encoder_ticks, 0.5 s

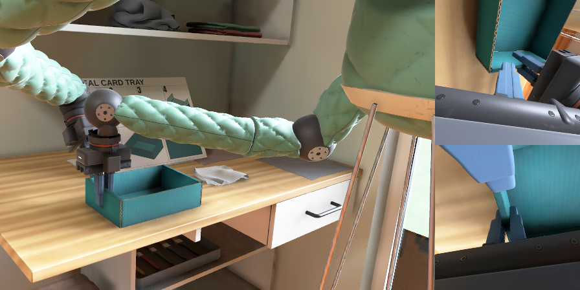R joints 34 6 -56 87 31 -100 63, 688 134 840, 0 0 -100, -12 -99 0, 9. L joints 65 25 -90 72 95 -100 -49, 751 117 885, -58 8 -81, -80 9 59, 0. Torso joints 885. Base. Camera -83 670 1221, 62 -74 -25, -75 -65 7
2430,2121,1407,3036,2399,911,2769,9,2789,2332,1019,2863,3126,911,1495,0,885,0,0,2048

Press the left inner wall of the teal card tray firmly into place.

2430,2121,1407,3034,2400,912,2768,7,2784,2328,1018,2854,3122,914,1489,0,885,0,0,2048
